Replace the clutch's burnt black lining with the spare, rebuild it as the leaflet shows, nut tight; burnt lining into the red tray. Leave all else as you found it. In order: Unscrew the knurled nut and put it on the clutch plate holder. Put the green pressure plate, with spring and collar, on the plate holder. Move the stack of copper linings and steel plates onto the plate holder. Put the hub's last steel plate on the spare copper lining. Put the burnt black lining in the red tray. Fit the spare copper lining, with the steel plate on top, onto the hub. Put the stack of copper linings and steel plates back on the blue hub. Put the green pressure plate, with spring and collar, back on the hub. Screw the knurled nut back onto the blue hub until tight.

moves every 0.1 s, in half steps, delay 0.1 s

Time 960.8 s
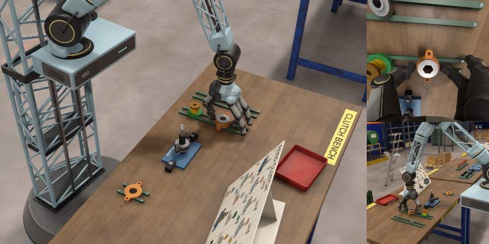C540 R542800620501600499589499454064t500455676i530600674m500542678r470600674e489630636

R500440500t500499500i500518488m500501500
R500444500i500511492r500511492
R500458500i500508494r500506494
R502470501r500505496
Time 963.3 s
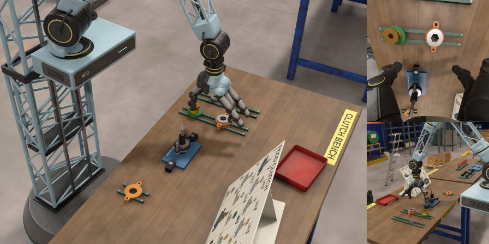C540 R529782606502600499589498454124t500424676i530625657m500571678r470624657e472617632

R446490445501502503500t500507500m500489500
R447490443t500507500m500489500
R446490442t500508499m500489500
R446490442t500508499m500489500
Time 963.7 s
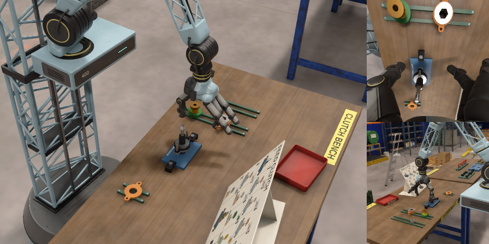C540 R518780594501600500589499454103t500431676i530625657m500558678r470624657e465614625

R446492445t500509500m500489498
R450498447t500509500m500488493
R461512456t500509500m500489488
R473530470t500509500m500490485
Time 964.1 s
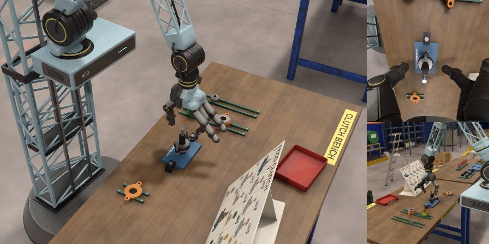C540 R507779582501600500589499454078t500441676i530625657m500543673r470624657e458612618

R487540487t500509499m500496492
R495540497499502502500t500510495m500497495
R498536499t500511490m500499498
R500532500500500500500t500511486
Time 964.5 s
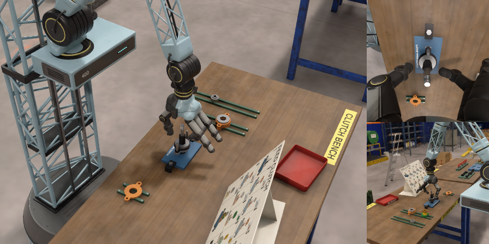C540 R504788580500600500588500453059t500453673i530625657m500535661r470624657e462615613

R500526500t500509491m500498499
R500522500t500505501i500496503m500494498r500498502
R500520500t500498500i500500499m500501500r500500499
R500520500t500500495i500501499m500502500
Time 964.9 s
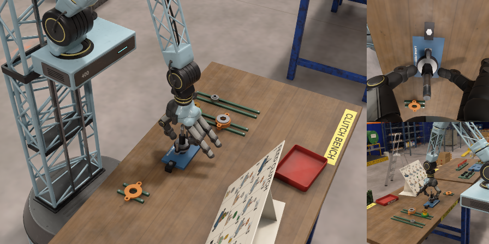C540 R504793580500600500588500453045t500463664i530622659m500531659r470624658e466619610

R499516502t500500495r500502498
Rt500500496
R500500500
hold
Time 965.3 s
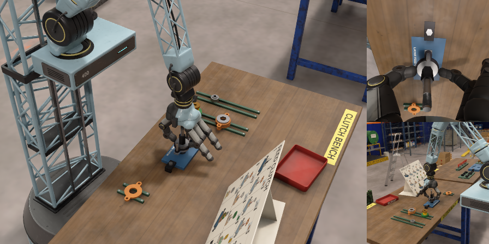C540 R504796580500600500588500453047t500463659i530625657m500534660r470622660e468621608

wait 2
Rt500503500m500497500r500502498
R498500499500498500500t500504500m500495500
Rt500504500
Rt500498500m500495500
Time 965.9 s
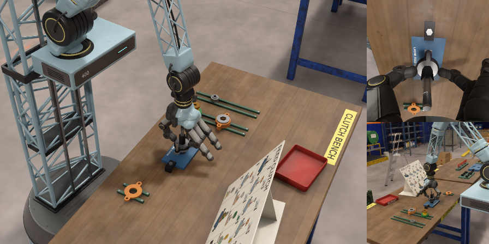C540 R504796580500600500589500454044t500465658i530625657m500532660r470622659e467621608

Rt500504499i500499501m500497499r500502498
Rt500505498i500495504m500496498r500499500
Rt500506499i500493506r500498502
R500500500i500493506m500496499r500498501
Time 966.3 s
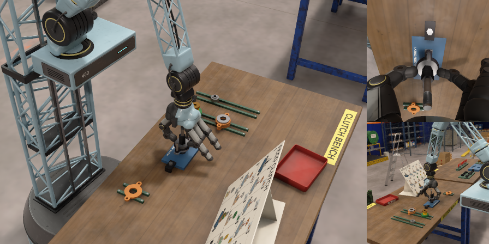C540 R504796580500600500589500454041t500466658i530622659m500530659r470619662e467621608

R500490500i500494505m500495499
R500480500t500506498i500493505m500493498r500499500
R500466500i500494504r500501500
R500456500t500506497i500494504m500492497r500501499
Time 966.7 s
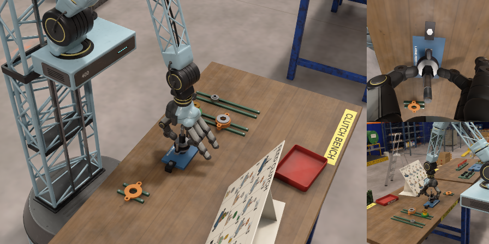C540 R504793580500600500589500454041t500467658i530613666m500531660r470613667e466619609

R500448500t500507497i500493504m500491496r500501499
R500446500i500493504m500490496r500496502
R500444500t500508497i500493504m500489496r500494504
R500444500i500493504m500488496r500492505
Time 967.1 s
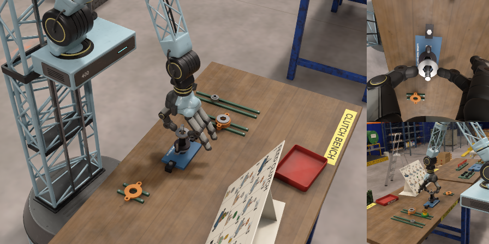C540 R504783580500600500589499454041t500467658i530606670m500531660r470613667e459613614

R498444499t500509496i500493504m500487495r500492505
R495446492i500494503r500493504
R480452474i500495502r500494503
R459464451r500495503
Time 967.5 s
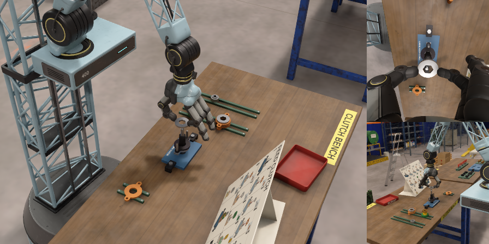C540 R503770578500600500589499454041t500467658i530598675m500531660r470603673e451608620

R442490429i500498501r500495502
R433516417e491510460
R431540415
R434554419r500498501
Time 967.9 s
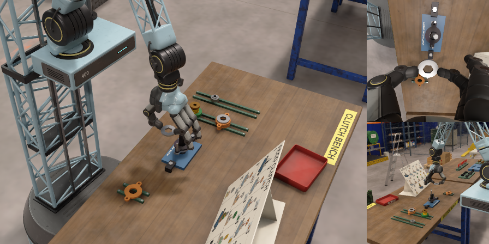C540 R491770563500600500589500454041t500467658i530595676m500531660r470597675e445607615

R435562422
R435564422
R438562424
R440558428
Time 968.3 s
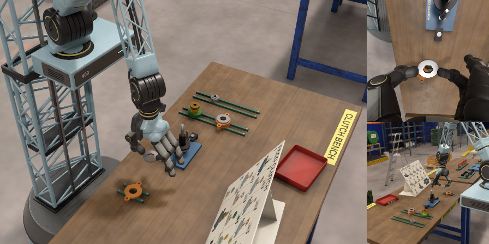C540 R477783546500600501589500454041t500467658i530595676m500531660r470595676e446614598

R448550439
R458540452
R472526465
R481518477
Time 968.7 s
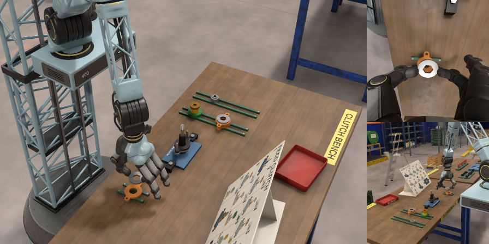C540 R467793533500600501589500454041t500467658i530595676m500531660r470595676e443622583

R490510489
hold
R500498500
hold
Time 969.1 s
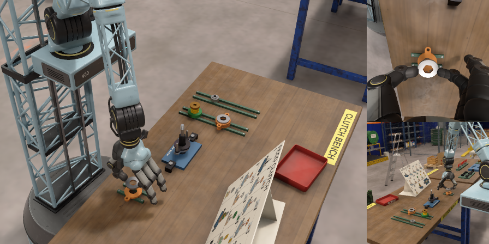C540 R465795531500600500589500454041t500467658i530595676m500531660r470595676e443624580

hold
hold
R497510501497500501500
R497522501494500499500
R497528501
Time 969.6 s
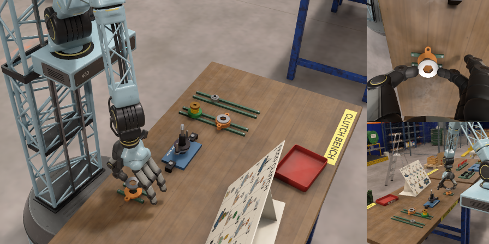C540 R465796531500600499589499454041t500467658i530595676m500531660r470595676e443624580

R497528501
R499526502
R500522500
R499516502
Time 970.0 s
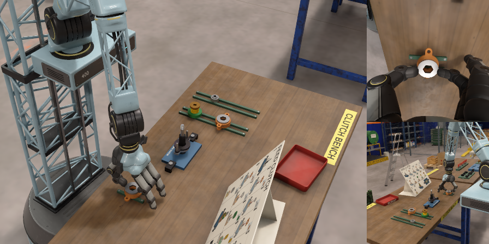C540 R464802531501600497589498454041t500467658i530595676m500531660r470595676e445628576

R500510500
R500504500498500499500
hold
hold
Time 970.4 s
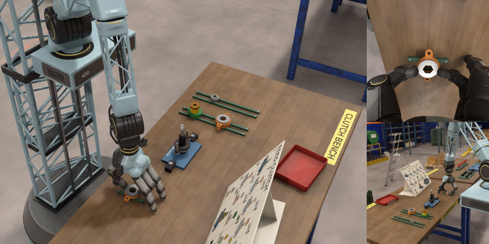C540 R464804531501600497589497454041t500467658i530595676m500531660r470595676e445629575

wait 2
R502500501
R501498503
R501500503
R502502501
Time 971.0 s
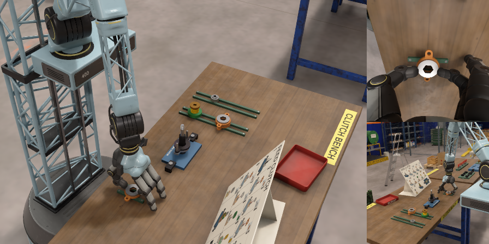C540 R464804531501600497589497454041t500467658i530595676m500531660r470595676e445629575

R500504500
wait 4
R500500500
hold
hold
hold
R500502500t500505498m500492497
R500504500500498500500t500501500m500498500
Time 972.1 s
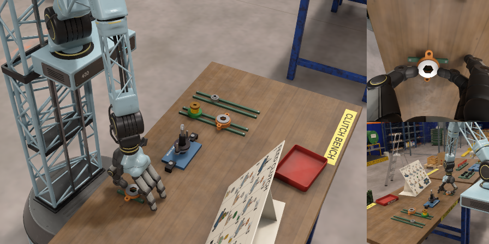C540 R464804531501600497589497454041t500467658i530595676m500531660r470595676e445629575

Rt500499500m500501500
hold
Rt500498500m500502500
R500500500t500498500
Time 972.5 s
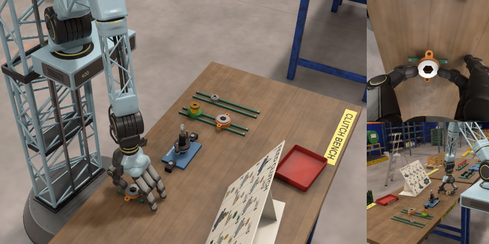C540 R464804531501600497589497455042t500466658i530595676m500532660r470595676e445629575

R500486500t500496500m500503501
R500470500t500497500m500503501
R499452502i500513493m500501500r500513493
R500446500i500520489r500519489
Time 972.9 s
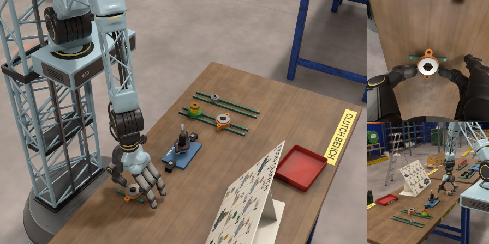C540 R464801531501600497589497455048t500464658i530595676m500535661r470595676e444627577

R500454500i500520488r500519488
R500468500i500516489r500515489
R500484500i500510492r500511491
Rt500501500i500507494r500508494
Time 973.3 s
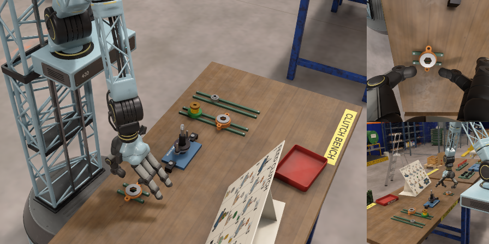C540 R464792531502600496589497455049t500463658i530617663m500535660r470616664e441621583

hold
Rr500502498
hold
Rt500494507i500496503m500507506r500501499
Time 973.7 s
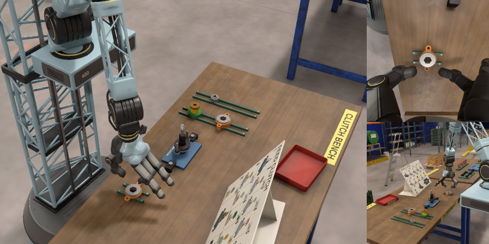C540 R464791531501600497589497455048t500463658i530624658m500535660r470623658e441620584

Rt500477517i500485511m500524516
Rt500457519i500475517m500543518
Rt500458512i500473516m500545510
Rt500466501i500480510
